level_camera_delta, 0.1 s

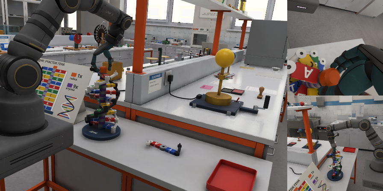R -160 188 1047, 18 98 0, -98 18 1, 37, tips 14 15 105, 17 65 105, 3 64 105. Base. Camera 487, 2 27 96, 100 -7 0

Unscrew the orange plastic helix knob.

R500499500500575501502t499499500i500500500m501501500 B500500500
